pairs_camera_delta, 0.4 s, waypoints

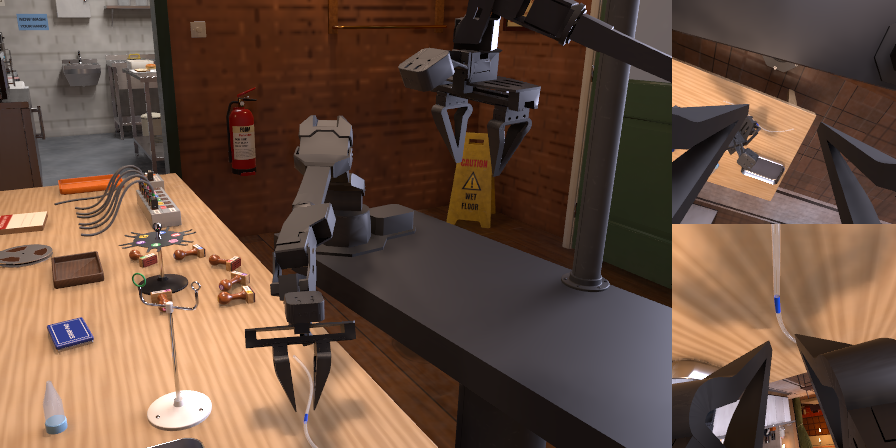R -42 240 819, 8 97 -22, 99 -5 16, 23. L 176 -81 768, 1 92 39, 53 32 -79, 66. Camera 528, 0 -95 -31

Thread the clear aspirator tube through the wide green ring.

R: position x=+1 y=+27 z=+2 rotation rx=+0.7 ry=-0.6 rz=+0.3 grip=-1 | L: position x=+0 y=+0 z=+0
